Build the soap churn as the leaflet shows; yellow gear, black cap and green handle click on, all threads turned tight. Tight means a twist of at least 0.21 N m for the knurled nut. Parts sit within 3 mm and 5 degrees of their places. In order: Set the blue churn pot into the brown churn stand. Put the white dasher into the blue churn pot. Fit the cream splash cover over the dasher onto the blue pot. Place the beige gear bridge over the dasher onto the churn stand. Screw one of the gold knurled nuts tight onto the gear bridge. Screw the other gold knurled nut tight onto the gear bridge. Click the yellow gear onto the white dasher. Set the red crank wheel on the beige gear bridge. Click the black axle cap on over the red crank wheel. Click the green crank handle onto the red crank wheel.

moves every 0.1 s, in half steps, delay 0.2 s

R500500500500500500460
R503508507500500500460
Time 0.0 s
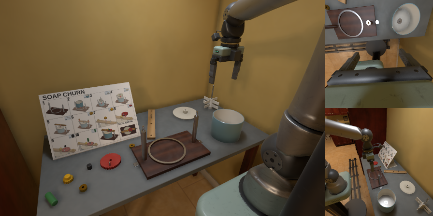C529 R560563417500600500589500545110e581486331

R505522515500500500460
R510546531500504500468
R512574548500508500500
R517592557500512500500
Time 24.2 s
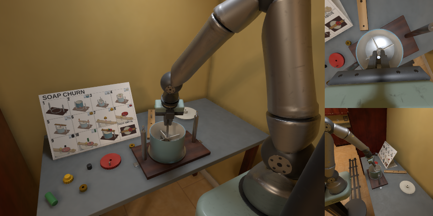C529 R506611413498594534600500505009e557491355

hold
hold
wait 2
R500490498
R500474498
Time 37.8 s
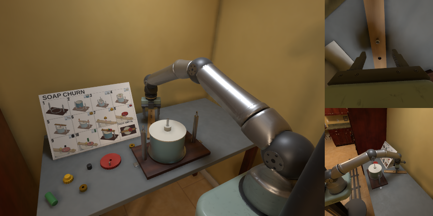C529 R485647480500600500600500503072e536554415

R498514500
R498508500
R500504500
hold
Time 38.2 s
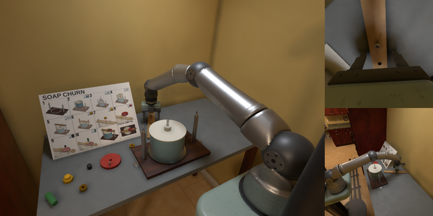C529 R485653481500600500600500503072e536556415

R500500500500500500460
R500500500500500500460
R500500500500500500460
R500500500500500500490
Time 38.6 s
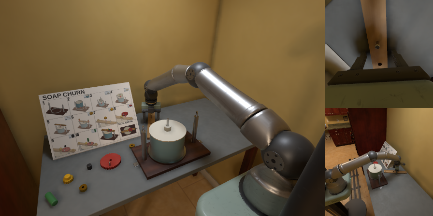C529 R485653481500600501600500503043e536556415

R500500500500500500490
R500500500500500500490
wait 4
R500488500
R500474500
R500448498
R503422495500506500500
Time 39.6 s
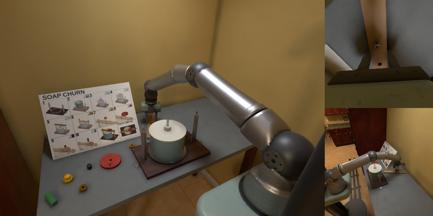C529 R485651481500600501600500503043e536555415

R510400480500518500500
R516392463498530500500
R524394446498540500500
R531406433500544500500
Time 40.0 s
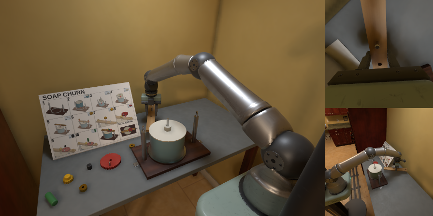C529 R486633477499600501600501494043e539538409

R535418422500548500500
R537428414498552500500
R537438410498552500500e532416425
R540444406498552498500
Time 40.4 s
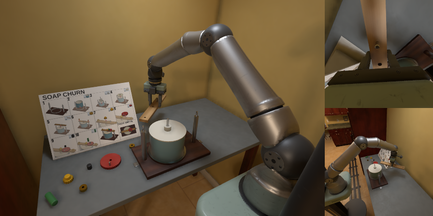C529 R493613462499600501591501459043e545515394

R543452403498550498500
R544460399498548500500
R544466397500544500500
R543474401500538500500
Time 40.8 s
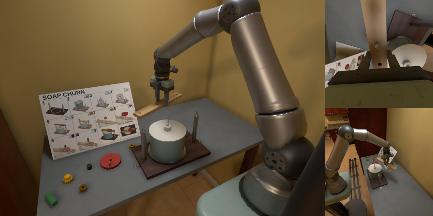C529 R502601441500600501569500427043e553499375

R537488414498528500500
R531500431498520500500
R519508457
R509512477
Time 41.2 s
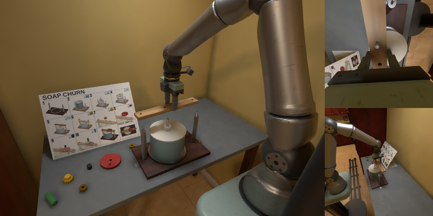C529 R511597420500600501548501412043e561491359

R502510492
hold
hold
hold
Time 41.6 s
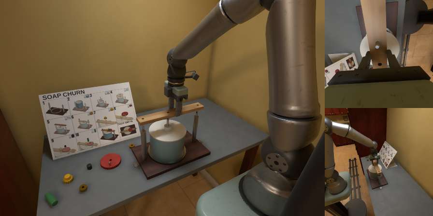C529 R513599416500600501545501411043e561490357

R500502500
R500506498498502498500
R500508498
R500510500
R500510500
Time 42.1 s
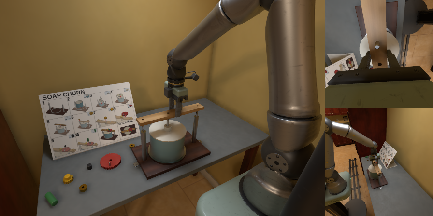C529 R513600416501600500545499411043e560491358

R500510500
R500510500
R500510500
R500508500
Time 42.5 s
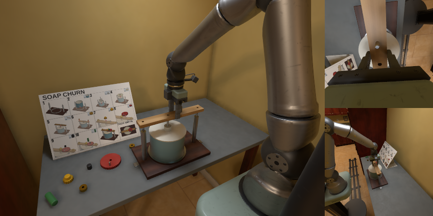C529 R513603416501600500545499411043e560491359

R500508500
R500510500
R500510500
R500508500
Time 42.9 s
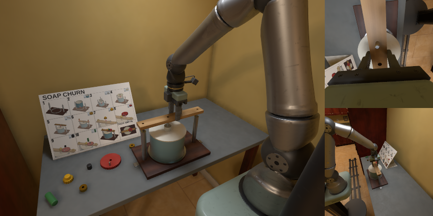C529 R513605416501600500545499411043e559492360

R500508500
R500510500
R500510498
R500508500
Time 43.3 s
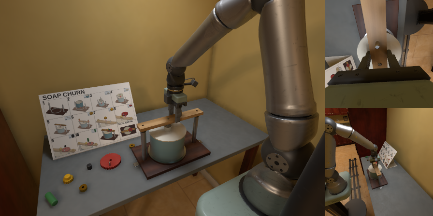C529 R513607416501600500545499410043e558492361

R500508500
R500510500
R500510500
R500506500
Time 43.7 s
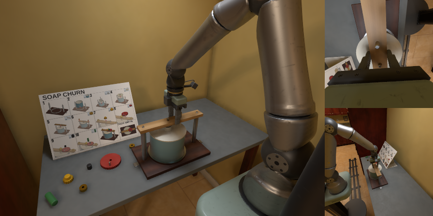C529 R513609416501600500545499410043e557493362

hold
hold
R500500500
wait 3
R500500500500500500521
hold
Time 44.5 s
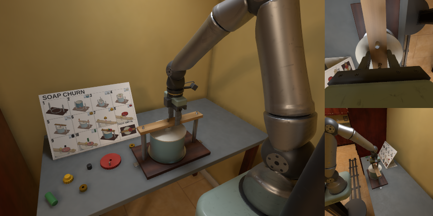C529 R513610415501600500545499411043e557493363

hold
hold
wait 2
R500490500
R500478500
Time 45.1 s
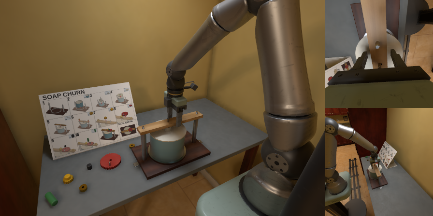C529 R513610415501600500545499411064e557493363

R500456500
R496438501
R469440504500506500500
R436454511500514500490
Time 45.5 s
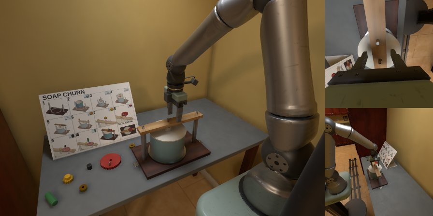C529 R513601416501600500545500411064e560491358

R407484515498526500500
R392514516498538500500
R390538518500544500500
R398554517502548502500
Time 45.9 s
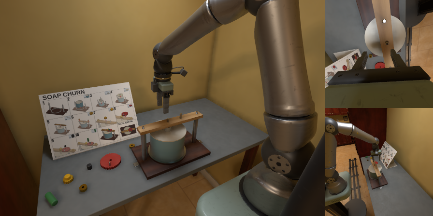C529 R494597419501600499526499404064e551495364

R411568514502552502500
R422580512502554500500
R434592511502552500500
R445602509502550502500
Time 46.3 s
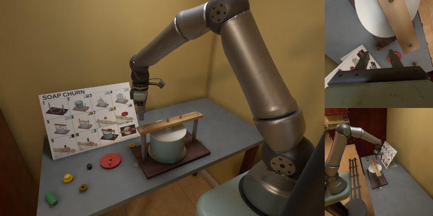C529 R474611422501600499487499401054e533506372

R462606506502546502500
R472604504502540500500e433560500
R485592503502530500500e435556486
R491574502502518500500e450546485
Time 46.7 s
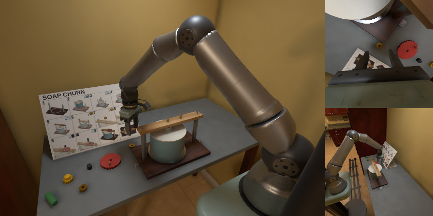C529 R464634423501600499453499412054e517521375

R500550502502510502500e467532491
R500530502e481518494
R500514500500500500500
hold
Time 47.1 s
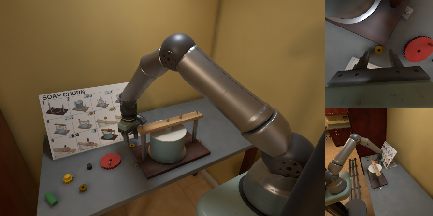C529 R463646423500600500445500416054e509528373

hold
hold
R500510498
R503520496e491510496
R503526496e487514493
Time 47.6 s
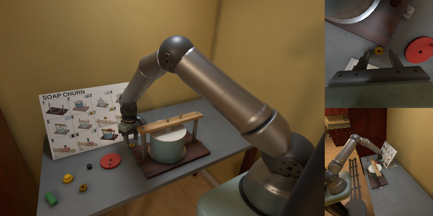C529 R463647423500600500445500416054e508529373

R500524498e487514495
R500516502
R500508502
hold
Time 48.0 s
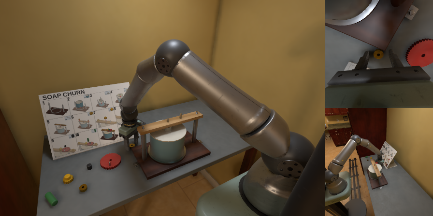C529 R463652423500600500446500416054e506532372

hold
R500500500500500500460
R500500500500500500460
R500500500500500500460
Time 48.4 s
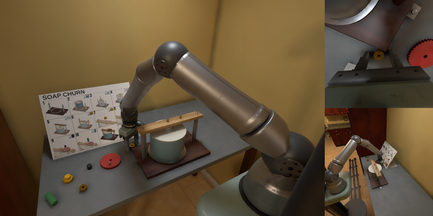C529 R463653423500600500446500416049e506532372

R507500508502500500474
hold
hold
hold
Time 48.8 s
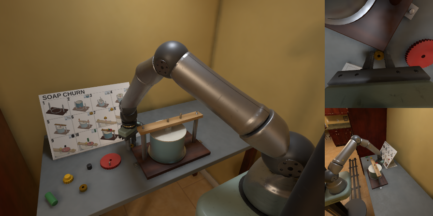C529 R463653422499600500446499416026e506532372

hold
R507488508
R507472508
R505444503500496498500
R501424496500490500500
R506402491500472500500
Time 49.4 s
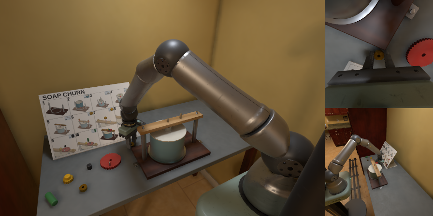C529 R464648423500600500446500416026e508528371

R513390486500454500500
R519392479498444498500
R524400474498440498500
R527408467498438498500
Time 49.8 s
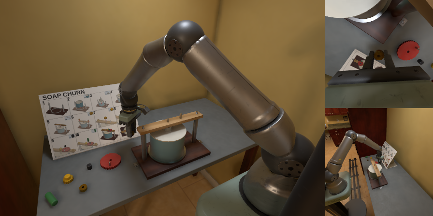C529 R465626421499600500470500405026e518514365

R535414460500438500500
R542422454500442500500
R548430449498448498500
R546448446498458498500
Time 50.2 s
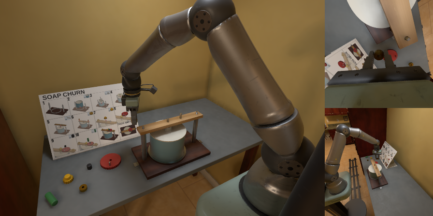C529 R472606413500600500517500401026e533501359

R543470452498470500500
R529496467498484500500
R515512485
hold
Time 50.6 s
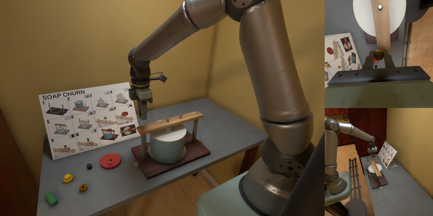C529 R482596402500600500545500410026e544494352

R500502498
hold
hold
hold
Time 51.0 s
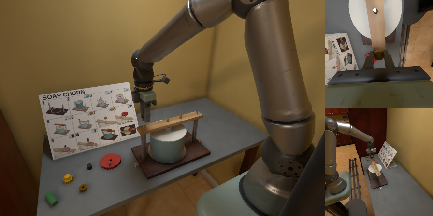C529 R483598400501600499545499411026e544494352

R498504500
R494508499
R495508497
R495508497
R495508497502500498500
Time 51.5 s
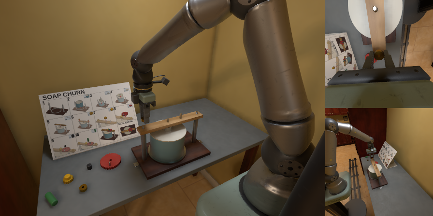C529 R482599400501600499545499411026e543494352

R495508497
R495508497
R494508499
R496508499
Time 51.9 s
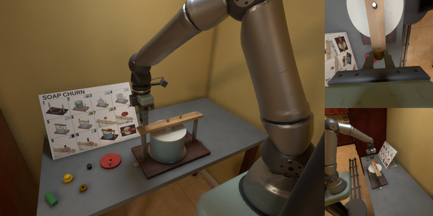C529 R481601399502600501545500411026e542495353

R500508498
R500508498
R500508500
R500508500
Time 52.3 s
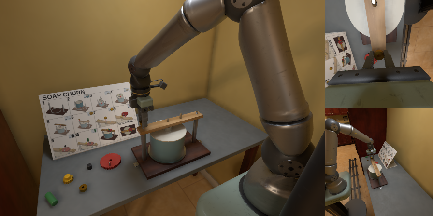C529 R481603399501600501545500411026e541495353

R500508500
R500508500
R500510500
R500508500
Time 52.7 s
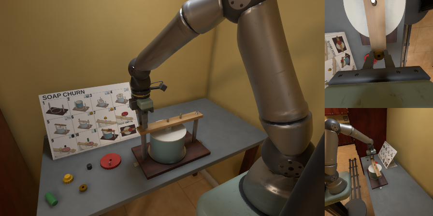C529 R481605399502600500545500411026e540496353

R498508500
hold
R500500500
hold
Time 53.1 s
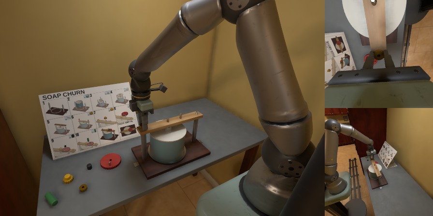C529 R481606399502600500545500411026e539496354

hold
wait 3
R498500500500532500500
R498500500500564500500
R498502502502574500500
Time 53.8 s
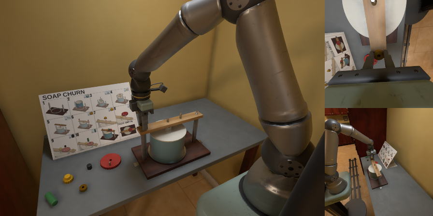C529 R481606399502600500536500407026e539496353

R498502502502576500500
R498502502502576500500
R498502502502570500500
R498502502502542500500
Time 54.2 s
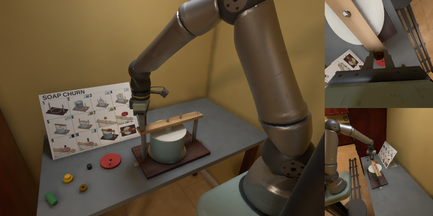C529 R481606399502600499479500402026e537497351

R498502502502516500500
hold
hold
R500500500500500500500
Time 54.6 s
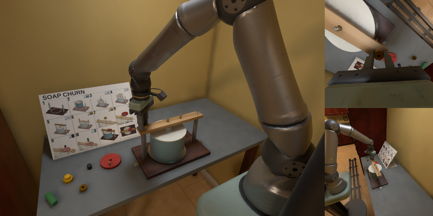C529 R481606399501600499460500408026e536497350

hold
hold
hold
R500500500500500500512
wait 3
R500500500500496500500
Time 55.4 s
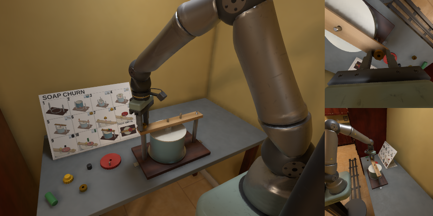C529 R481606399501600499460500408038e537497350

R500502502502464500500
R500502502502422500500
R500500502498402500500
R500500500498400500500
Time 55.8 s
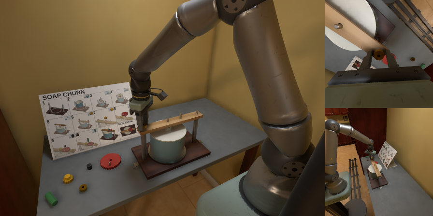C529 R481606399501600500480501402038e537496351

R500500500498400500500
R500500500498398500500
R500500502498398500500
R500500500500398500500
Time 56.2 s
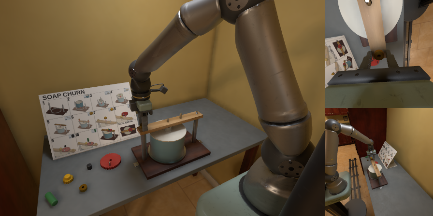C529 R481606399501600500554499416038e540496355

R500500498500398500500
R500500500498398500500
R500500502498400500500
R500500500498400500500
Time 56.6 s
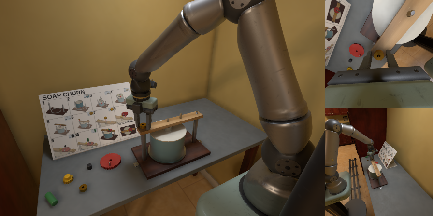C529 R481606399501600501598499479038e542496358

R500500498498398500500
R500500500498398500500
R500500500498400500500
R500500500498398500500
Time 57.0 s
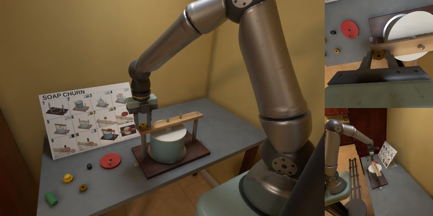C529 R481606399501600500584499554038e544496362

R500500500498398500500
R500500500498398500500
R500500500500398500500
R500500500500398500500
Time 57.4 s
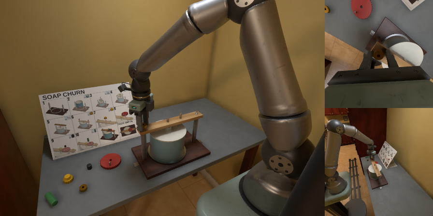C529 R481606399501600500521500598038e547497365

R500500500498400500500
R500500500498400500500
R500500500498398500500
R500500500498398500500
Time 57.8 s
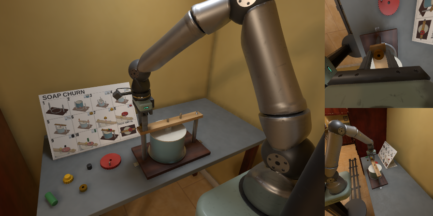C529 R481606399501600500446501584038e549497369

R500502502498400500500
R500500500500400500500
R500500500500398500500
R500500498498398500500
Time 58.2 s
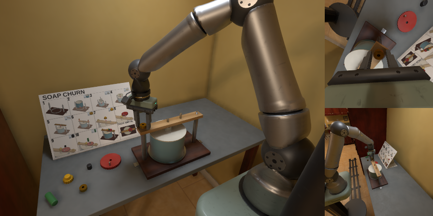C529 R481606399502600500402502521038e552499374

R500500500498400500500
R500500500498402500500
R500500500498434500500
R500500502500476500500
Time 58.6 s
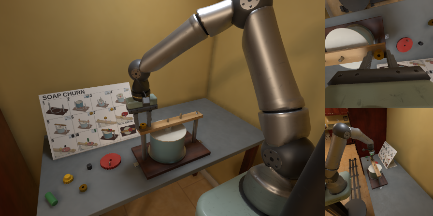C529 R481606399502600501416502446038e555501380

R500500498500496500500
R498500498500500500462
hold
hold
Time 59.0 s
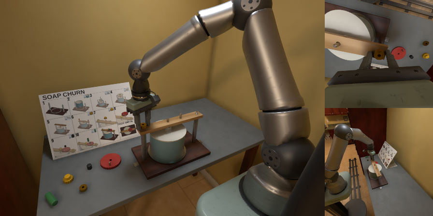C529 R481606399502600501429502430037e556501381

hold
R500500502500504500500
R500500502500536500500
R500500502502578500500
R500500500502602500500
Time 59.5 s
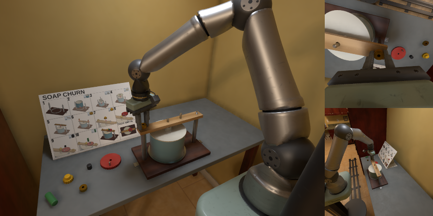C529 R481606399502600500425502434027e555501380

R500500502502608500500
R500500502502606500500
R500500502504606501500
R500500502504606501500
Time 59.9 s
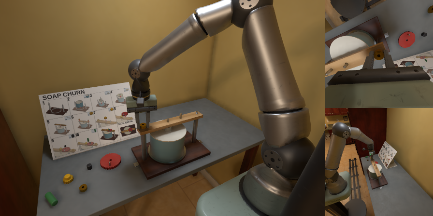C529 R481606399502600499400502504027e552499374

R500500502502606500500
R500500502502606500500
R500500502502604500500
R500500502502606500500
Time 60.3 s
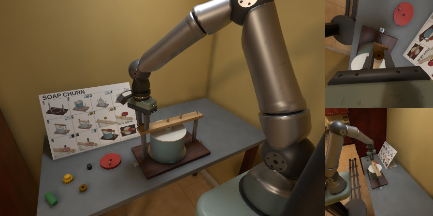C529 R481606399501600500435501576026e549497369

R500500502502606500500
R500502502502606498500
R500502502504606499500
R500502502504606501500
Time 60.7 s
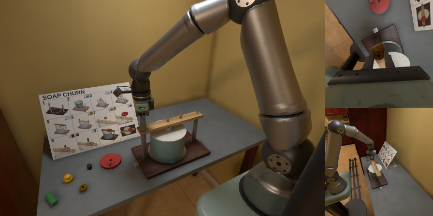C529 R481606399501600499510500599026e546497365

R500500502502606500500
R500500502502606498500
R500500502504606499500
R500500502504606499500
